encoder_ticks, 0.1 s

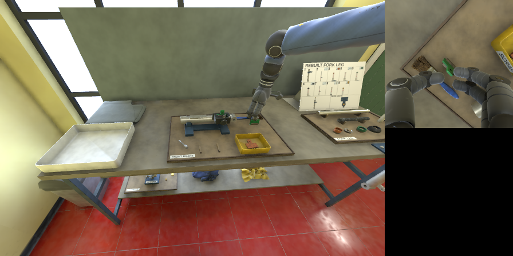R joints 131 40 -134 103 -68 25 7, 770 -326 60, 0 0 -100, -77 64 0, 17, tips 0 -21 158, 15 19 160, -15 19 160. Torso joints 459. Base. Camera 141 -3 486, 77 3 -64, 3 -100 0
3534,2502,528,3223,1269,2336,2122,17,0,-21,158,15,19,160,-15,19,160,459,0,0,2048

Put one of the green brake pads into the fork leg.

3523,2506,539,3224,1265,2327,2123,17,0,-21,158,15,19,160,-15,19,160,458,0,0,2048
